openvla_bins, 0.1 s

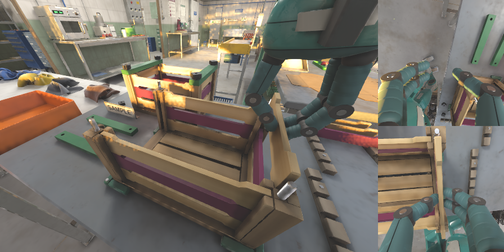R 130 -3 180, 12 77 62, 92 16 -37, 1, tips 0 -10 145, 12 8 146, -12 8 146. L -344 -14 84, 0 78 62, 28 -59 75, 39, tips 0 29 145, 12 -27 146, -12 -28 147. Base. Head -5 38. Camera 293, 0 -79 -62

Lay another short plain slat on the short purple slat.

129 129 128 128 131 130 0 128 128 128 128 128 128 128 128 128 128 128 128 128 128 128 80 128 128 128 128 128 128 128 128 128 128 128 128 128 128
